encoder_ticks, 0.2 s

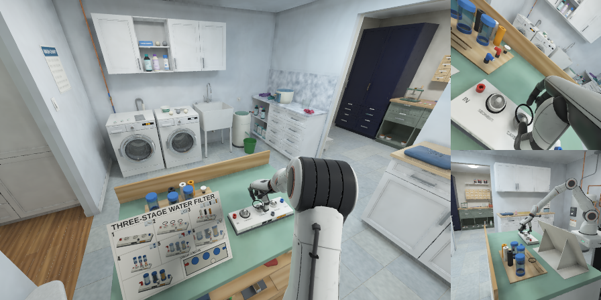R joints 24 28 104 46 31 -92, 674 -175 929, 2 -3 -100, 97 25 1, 29, tips 23 32 157, 24 101 157, 9 63 91, -14 59 82, -31 58 74. Torso joints 550. Base. Camera 31 137 1644, 86 -18 -48, -20 -98 0
2326,2366,3231,2575,2396,996,29,23,32,157,24,101,157,9,63,91,-14,59,82,-31,58,74,550,0,0,2048

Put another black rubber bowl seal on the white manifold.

2340,2388,3226,2601,2398,952,13,23,35,156,23,98,157,9,63,91,-14,59,82,-30,58,74,550,0,0,2048
